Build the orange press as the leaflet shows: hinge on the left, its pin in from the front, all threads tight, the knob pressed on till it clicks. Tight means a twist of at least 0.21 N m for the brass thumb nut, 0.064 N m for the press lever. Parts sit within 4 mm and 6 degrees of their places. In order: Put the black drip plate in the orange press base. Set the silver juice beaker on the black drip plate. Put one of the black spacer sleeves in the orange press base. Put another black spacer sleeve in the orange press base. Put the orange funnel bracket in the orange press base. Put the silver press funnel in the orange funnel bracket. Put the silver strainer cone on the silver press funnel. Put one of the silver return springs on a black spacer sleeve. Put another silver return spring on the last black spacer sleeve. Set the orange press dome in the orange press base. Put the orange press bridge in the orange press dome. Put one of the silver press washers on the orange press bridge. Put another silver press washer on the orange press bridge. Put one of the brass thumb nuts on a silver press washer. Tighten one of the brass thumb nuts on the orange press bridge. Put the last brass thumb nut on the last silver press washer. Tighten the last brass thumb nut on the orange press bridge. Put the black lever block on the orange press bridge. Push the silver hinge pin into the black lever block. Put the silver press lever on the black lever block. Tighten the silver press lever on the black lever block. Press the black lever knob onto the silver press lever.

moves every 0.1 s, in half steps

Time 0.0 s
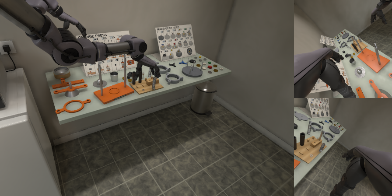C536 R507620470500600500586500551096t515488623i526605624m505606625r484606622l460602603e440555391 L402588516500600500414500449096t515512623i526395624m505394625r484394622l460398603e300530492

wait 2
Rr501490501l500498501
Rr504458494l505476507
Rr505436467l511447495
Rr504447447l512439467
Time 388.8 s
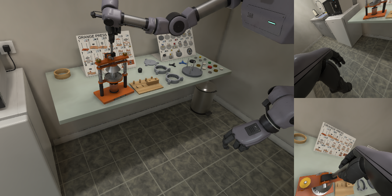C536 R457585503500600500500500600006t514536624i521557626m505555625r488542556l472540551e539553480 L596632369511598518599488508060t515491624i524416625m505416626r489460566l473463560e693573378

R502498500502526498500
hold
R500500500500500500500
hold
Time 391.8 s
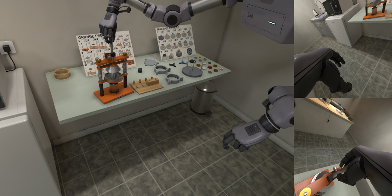C536 R457585503500600500471500404020t515530624i522564625m505564625r489540566l473538559e538551512 L596632369511598518599488508060t515491624i524416625m505416626r489460566l473463560e693573377

Rt500505500i500496500m500496500
R500500500500502500500
Rt500505500i500496500m500496500
R500502500500504500500t500499500i500496500m500496500
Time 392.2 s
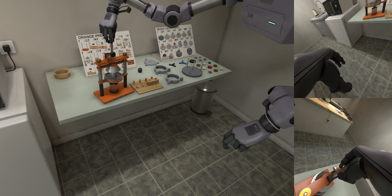C536 R457585503500600500470500405011t515534625i522560625m505559625r489540566l473538559e539551512 L596632369511598518599488508060t515491624i524416625m505416626r489460566l473463560e693573377

Rt500499500i500496501m500496501
R500502500500502500500i500496500m500496500
R500500500500502500500i499494500m500495500
R500500500500510500500t500502500i500498500m500499500
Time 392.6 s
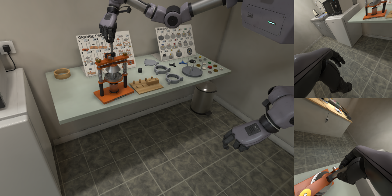C536 R457585503500600500468500405009t515532625i521556626m505555626r489540566l473538559e539552512 L596632369511598518599488508060t515491624i524416625m505416626r489460566l473463560e693573377

R500502502500548500500t501508498i500497499m500498499
R500502502500588500500t502514496i500495498m500496498r500500497l500500498
R502502498500606500500t502517495i499493497m500494497
R500502498500608500500t502515495i499492497m500493496r500500497l500500497
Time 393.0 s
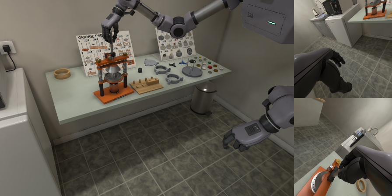C536 R457585503501600500418501443006t515535624i521556626m505556625r489540563l473538558e548565512 L596632369511598518599487508060t515491624i524416625m505416626r489460566l473463560e693573377

R500500500500610502500m500492496r500500497
R500500500500610502500i499491497l500500498
R498500500502612500500r500500497l500500498
R498500500502612498500r500501497l500500498
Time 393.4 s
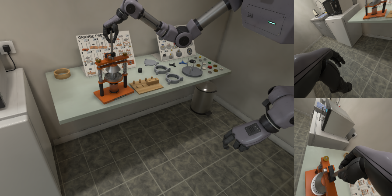C536 R457585503501600499402501521006t514535624i521555626m505555625r489540560l473538555e553573499 L596632369511598518599487508060t515491624i524416625m505416626r489460566l473463560e693573378

R500500500502610500500
R500500500502610500500m500493497r500501497l500501498
R500500498502610498500
R498500498502610498500
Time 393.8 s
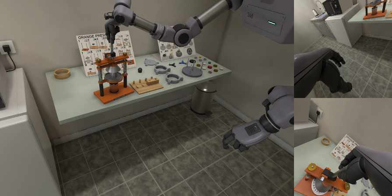C536 R457586503500600499448501585006t514535624i521555626m505555625r488541557l473539553e548567484 L596632369511598518599488508060t515491624i524416625m505416626r489460566l473463560e693573378

R500500500504606498500r500501499l500501498
R500500500502600498500
R502498500502566498500
hold
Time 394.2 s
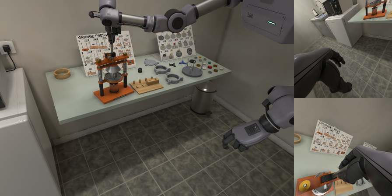C536 R457586503500600500503500600006t514534624i521555626m505555625r488542556l472539551e537549479 L596632369511598518599488508060t515491624i524416625m505416626r489460566l473463560e693573377

R502498500500504500500
Rt502513496i499493497m500494497r500501500l500501500
Rt502511497i500494498m500495498
Rt502508498i500495498m500496498
Rt501503499i500498499m500498499
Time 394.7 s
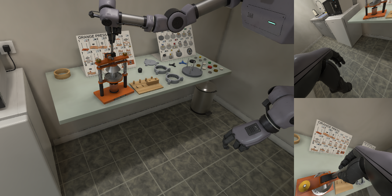C536 R457585503500600500505500600007t515534624i521555626m505555625r488543556l472540551e537549479 L596632369511598518599488508060t515491624i524416625m505416626r489460566l473463560e693573377

R500500500500498500500t500500499i500499500m500500499r500499500l500499500
Rt499500500i500501500m500501500
R500500500500492500500t499500500m500501500
R498500500500458500500t500499500i500501500m500502500
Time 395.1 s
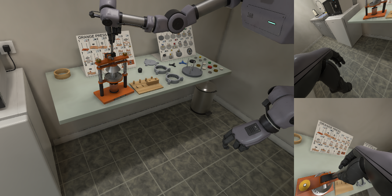C536 R457585503500600500499500600010t514532625i521557626m505557625r488542556l472539551e537550479 L596632369511598518599488508060t515491624i524416625m505416626r489460566l473463560e693573377

R500500500500420500500t500498500i500503500m500503500
R502502500500398500500t501495500i501507500m500508500r500499502l500499502
R502500500500394500500m500506500r500499505l500499504
R500500500500392500500t501498500r500499505l501498505
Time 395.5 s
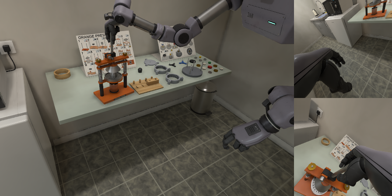C536 R457585503501600500440501580020t515528625i522562626m505563625r488541558l473539553e548567484 L596632369511598518599487508060t515491624i524416625m505416626r489460566l473463560e693573377

R500500500500392500500t500501500r500499506l500499505
R500500500500394500500t500503500r500499505l500499504
R500500500498396502500t500502500r500499504l500500503
R500500500498394500500
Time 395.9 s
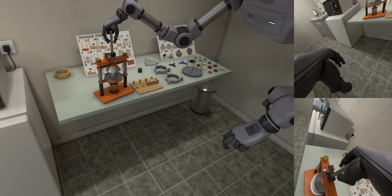C536 R457585503500600501400500503019t515530625i522564626m505564625r489540565l473537559e553573497 L596632369511598518599487508060t515491624i524416625m505416626r489460566l473463560e693573377

R500500500498394500500r500500501
R500500500496392500500r500500501
R502500502496392498500
R500498502498394498500
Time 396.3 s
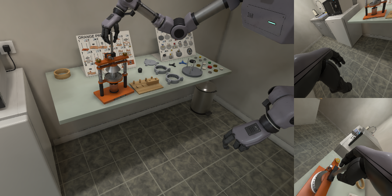C536 R457586503500600502427501431019t515530625i522564626m505564625r489540566l473537559e549566512 L596632369511598518599488508060t515491624i524416625m505416626r489460566l473463560e693573377

R500498500498398500500
R500498500496420500500
R500498500496450498500
R502498500498478498500
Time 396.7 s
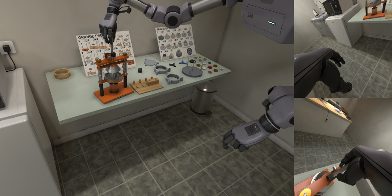C536 R457585503500600500470500405019t515530625i522564626m505564625r489540566l473537559e539552512 L596632369511598518599488508060t515491624i524416625m505416626r489460566l473463560e693573377

R502498498500492500500
R500500500
hold
Rt500502500i500497500m500499500
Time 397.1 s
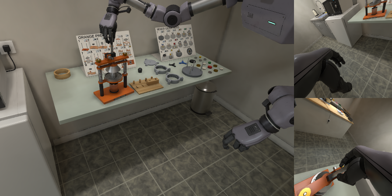C536 R457585503500600500472500404019t515530625i522564626m505564625r489540566l473537559e539551512 L596632369511598518599488508060t515491624i524416625m505416626r489460566l473463560e693573377

Rt500505500i499494500m500495500
R500500500500502500500t500506500i499493500
R500500500500504500500t500505500i499493499m500495500
Rt500501500i499493499m500495500
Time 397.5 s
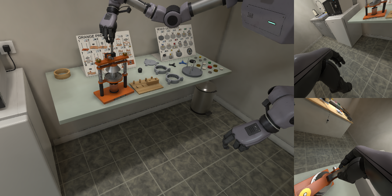C536 R457585503500600500470500405010t515534625i521558626m505558625r489540566l473537559e539551512 L596632369511598518599488508060t515491624i524416625m505416626r489460566l473463560e693573377

R500502500500502500500t500500499i500498499m500495500
R500502502500504500500m500495500
Rm500495500
R500502500500508498500t501507499i500495499m500499499
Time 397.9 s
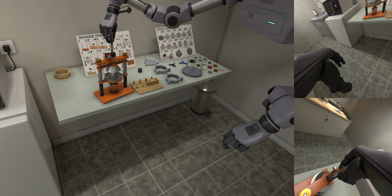C536 R457585503500600500467500405009t515532624i521557625m505554626r489540566l473537559e539552512 L596632369511598518599488508060t515491624i524416625m505416626r489460566l473463560e693573377

R500500500500542498500t501512497i499492498m500497497r500500497l500500498
R500502500500584500500t501513497
R502502500500604502500t502513496m500496497r500500497l500500497
R500500498500610502500t503513496i499492497m500495498r500500497
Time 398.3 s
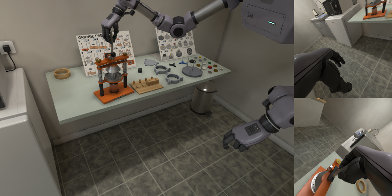C536 R457586503500600500420500440006t514534624i521556626m505555625r489540563l473537557e548565513 L596632369511598518599487508060t515491624i524416625m505416626r489460566l473463560e693573377

R498500498500610500500t503514496i499491497r500500497l500500498
R498502500500612500500t503515495i499490496m500494497l500500498
R498500500502612500500r500500497l500500498
R500500500502610500500l500501498
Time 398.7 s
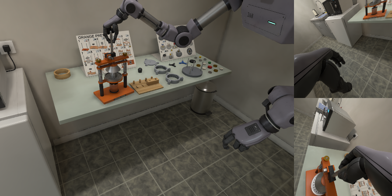C536 R457586503500600499402501518006t514534624i521556626m505554625r489540559l473538554e553573499 L596632369511598518599487508060t515491624i524416625m505416626r489460566l473463560e693573378

R500500500502610500500r500501497l500501498
R498500500504612498500
R498500500504612498500
R500500498502610498500m500495498r500501499l500501498
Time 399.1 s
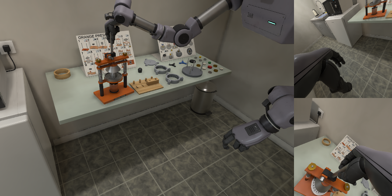C536 R457586503500600499446501584006t514534624i521556626m505554624r488541557l473538553e548567484 L596632369511598518599488508060t515491624i524416625m505416626r489460566l473463560e693573378

R500500500502606500500
R498500500502602498500
R500500498502572498500t504515496r500501499l500501500
R502498498502530498500
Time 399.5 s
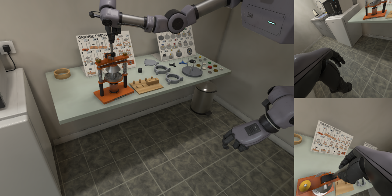C536 R457586503500600500505500600006t514534624i521556626m505554625r488542556l472540551e537550479 L596632369511598518599488508060t515491624i524416625m505416626r489460566l473463560e693573377

Rt504514496i499491497r500501499l500501500
Rt503511497i499493498m500497499
Rt503510497
Rt501504499i500497499m500499499
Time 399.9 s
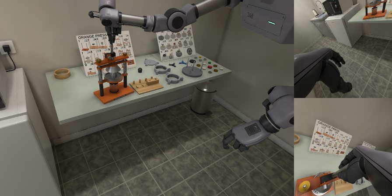C536 R457585503500600500505500600006t515534625i521557626m505554625r488543555l472540551e537549479 L596632369511598518599488508060t515491624i524416625m505416626r489460566l473463560e693573377

R500500500500498500500t499500500i500500499m500500499
R500500500500496500500t500499500
R500500500500496500500i500501500m500501500
R498500500500468500500t500499500m500501500
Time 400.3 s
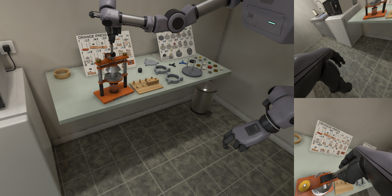C536 R457585503500600500500500600010t514532625i521558626m505556625r488543555l472540551e537549479 L596632369511598518599488508060t515491624i524416625m505416626r489460566l473463560e693573377

R498500500500426500500t500499500i500502500m500502500
R502502500500402500500t500495500i501506500m500507500r500499502l500499501
R502502500500396500500m500509500r500499505l500499504
R500500500500392500500t501498500i500504500m500506501r500499505
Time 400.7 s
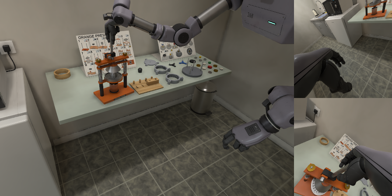C536 R457586503500600500435500576020t514528625i522563626m505563625r488542559l472539553e547566483 L596632369511598518599487508060t515491624i524416625m505416626r489460566l473463560e693573377

R500500500500392500500t501501499m500502500r500499505l500499505
R500500500500392500500r500499505l500499504
R500500500498396500500r500499505l500499504
R500500500498394500500l500499503
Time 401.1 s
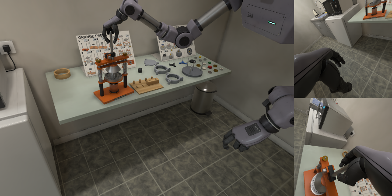C536 R457586503500600501400500507019t515530624i522564626m505563625r489541565l473538558e553573496 L596632369511598518599487508060t515491624i524416625m505416626r489460566l473463560e693573377

R500498500498394500500
R502500500496394500500
R502500502496396498500
R500498502498396498500
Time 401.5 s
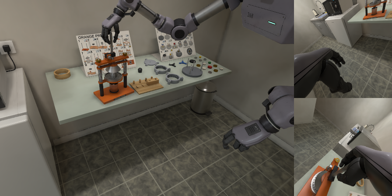C536 R457586503500600502425501434019t515530624i522564626m505563625r489540566l473538560e550567511 L596632369511598518599488508060t515491624i524416625m505416626r489460566l473463560e693573377

R500498502498394498500
R500498500496416500500
R500498500496444500500
R502500498498472498500
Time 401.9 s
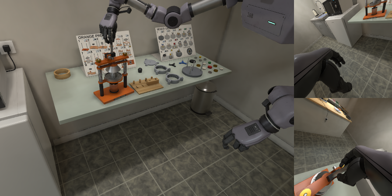C536 R457586503500600500470500405019t515530624i522564626m505563625r489540566l473538560e539552512 L596632369511598518599488508060t515491624i524416625m505416626r489460566l473463560e693573377

hold
R500500500500498500500
hold
hold
R500500500500502500500t500499500i500498499
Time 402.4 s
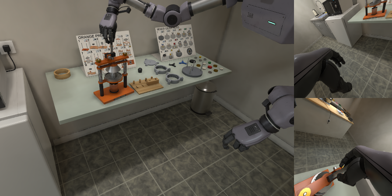C536 R457586503500600500472500404019t515530624i522564626m505563625r489540566l473538560e538551511 L596632369511598518599488508060t515491624i524416625m505416626r489460566l473463560e693573377

R500500500500504500500t500503500i499494499m500497500
Rm500496501
R500500502500502500500t500504500i500496500m500496500
R500500502500504500500t500503500i500496500m500495500
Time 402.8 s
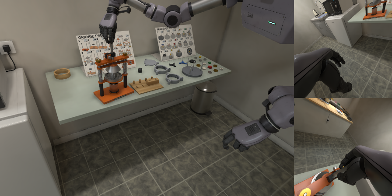C536 R457586503500600500470500405012t515533624i521558625m505560626r489540566l473538560e539551512 L596632369511598518599488508060t515491624i524416625m505416626r489460566l473463560e693573377

R500500500t500503501m500494500
R500500500500502500500t500503500i500501500
R500502500500510500500t500501500i500499500m500499500
R500502500500548500500t500506498i500497499m500498498l500500499
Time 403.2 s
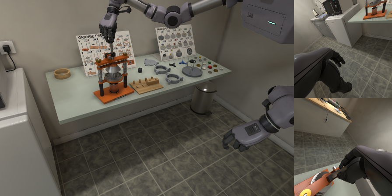C536 R457585503500600500466500406009t515533625i521558625m505556626r489540566l473538560e540553512 L596632369511598518599488508060t515491624i524416625m505416626r489460566l473463560e693573377

R500502500500588500500t501511496i499493498m500496497r500500497l500500497
R502502498500606500500t501514495i499493497m500494496
R500502498500608500500t502513496r500500497
R498500500500612500500i499493497r500500497l500500498
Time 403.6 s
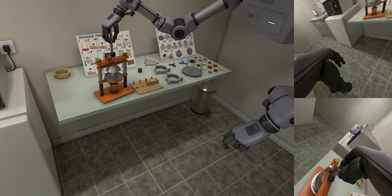C536 R457586503501600500413501451006t514535624i521557625m505556625r489541563l473538557e551568510 L596632369511598518599487508060t515491624i524416625m505416626r489460566l473463560e693573377

R498500500500612500500l500500498
R498500500502612502500r500500497l500500498
R500500500504610500500m500494498r500501497l500500498
R500500500502610500500
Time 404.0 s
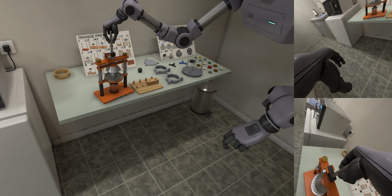C536 R457586503500600499405501530006t514535624i521556625m505556625r488541559l473538554e553573494 L596632369511598518599487508060t515491624i524416625m505416626r489460566l473463560e693573378

R500500500502610500500t503512496r500501497l500501498
R500500500502610498500
R498500498502610498500
R500500498504606498500r500501499l500501498
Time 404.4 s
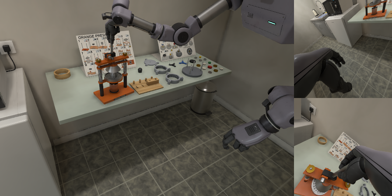C536 R457586503500600499448501585006t515535624i521556625m505556625r488542557l473539553e545563482 L596632369511598518599488508060t515491624i524416625m505416626r489460566l473463560e693573378

R500500500502600498500
R502498500502566500500
R502498502502528500500
Rt502511496i499494498m500496497l500501500
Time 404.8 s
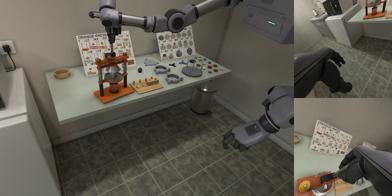C536 R457586503500600500505500600006t515535624i521556625m505556625r488543556l472539551e537549479 L596632369511598518599487508060t515491624i524416625m505416626r489460566l473463560e693573377

Rt502508497i500495499m500497498
Rt501507498i500496499m500497499
R500498500500498500500t501503500i500498500m500499500
Rt500500501i500500499m500499500l500499500
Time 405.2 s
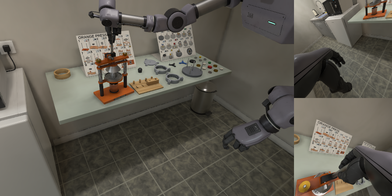C536 R457586503500600500505500600007t515534624i521557625m505556625r488543556l472540551e537549479 L596632369511598518599488508060t515491624i524416625m505416626r489460566l473463560e693573377

R500500500500496500500t500500499m500501500
R500500500500494500500t500500499i500501500
R500500500500462500500t500500499i500501500m500502500
R498500500500422500500t500498500i500503500m500503500
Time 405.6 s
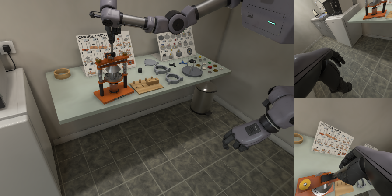C536 R457585503500600500493500600010t515533624i521558625m505558625r488543556l472539551e539553479 L595632369511598518599488508060t515491624i524416625m505416626r489460566l473463560e693573377

R502504500500400498500t500496500i500504500m500504500
R502502500500396500500
R500500500500394500500t500498500m500503500r500499502l500499502
R500500500500392500500t500501500i500501500m500503500r500499505l500499504
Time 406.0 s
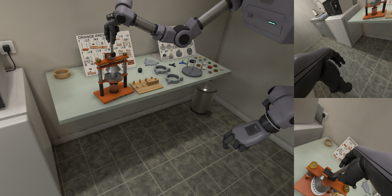C536 R457586503501600501426500567018t515529624i522562625m505562625r488542556l472539551e550569486 L596632369511598518599487508060t515491624i524416625m505416626r489460566l473463560e693573377

R500498500498394500500t500501500i500501500m500502500r500497506l500499505
R500498500498396502500i500501500r500498506l500499505
R500500500498396502500i500501500r500499505l500499504
R500500498498394500500r500500504l500500503
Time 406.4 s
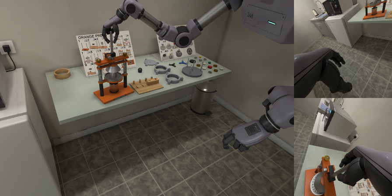C536 R457586503500600501400500495018t515530624i522563625m505563625r489540563l473538557e553573501 L596632369511598518599487508060t515491624i524416625m505416626r489460566l473463560e693573377

R502500500498392498500l500500502
R502498502496394498500
R500498502496396498500
R500498502496396500500
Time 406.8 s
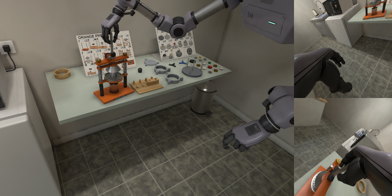C536 R457586503500600502433502426018t515530624i522563625m505563625r489540566l473538559e547563513 L596632369511598518599488508060t515491624i524416625m505416626r489460566l473463560e693573377

R500498500496418500500
R500498500498448500500
R502500498500472500500
hold
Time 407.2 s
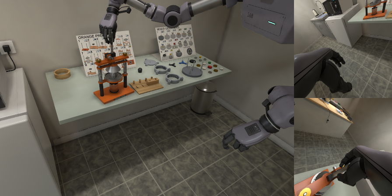C536 R457586503500600500471500404018t515530624i522563625m505563625r489540566l473538559e539551512 L596632369511598518599488508060t515491624i524416625m505416626r489460566l473463560e693573377

hold
hold
R498498500500502498500m500499500
R498500500500504498500t500503500i500496500m500495500
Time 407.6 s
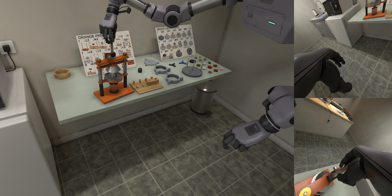C536 R458586503500600501471501404018t515530624i522563625m505563625r489540566l473538559e538551511 L596632369511598518599488508060t515491624i524416625m505416626r489460566l473463560e693573377

Rt500504500
R502502502500502500500i500496500m500495500
R500500502500502502500t500503500i500495500m500495500
R500500500500504502500t500503500m500495500
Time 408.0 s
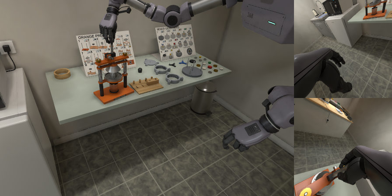C536 R457586503500600500469500405010t515533624i522559625m505557626r489540566l473538559e539551512 L596632369511598518599488508060t515491624i524416625m505416626r489460566l473463560e693573377

R500500500500504500500t500499500i500501500m500495500
R500502500500510498500t500501500i500499500m500499500
R500502500500546500500t501506498i500496499m500497498r500500499
R500502500500588500500t501512497i499493498m500496497r500500497l500500497
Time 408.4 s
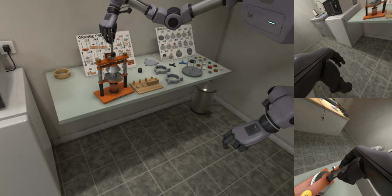C536 R457586503500600501455501411009t515533624i521558626m505555626r489540566l473538559e542556513 L595632369511598518599488508060t515491624i524416625m505416626r489460566l473463560e693573377

R502502498500606500500t501509498i500495499
R500500498500608502500t502509497i500495498r500500497
R500500500500610502500t502510497i499494498m500496498r500500497l500500498
R500500500500610500500t502512496i499493497m500495498l500500498
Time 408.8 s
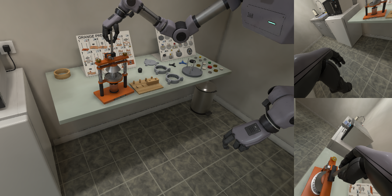C536 R457586503501600500404501471006t515535624i521558626m505554625r489540562l473538556e552571507 L596632369511598518599487508060t515491624i524416625m505416626r489460566l473463560e693573377

R498500500502610500500t502513496i499492497r500500497l500500498
R498500500502610500500r500501497l500501498
R498500498502610500500l500501498
R498500500502610500500r500501498l500501498
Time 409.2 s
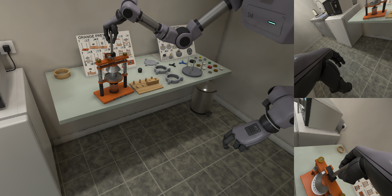C536 R457586503500600499413501549006t514535624i521557625m505553625r488541558l473538553e552572490 L596632369511598518599487508060t515491624i524416625m505416626r489460566l473463560e693573378

R498500498504610500500
R498500498504608498500t503513496r500501498l500501498
R500500498502606498500
R500500500502602500500
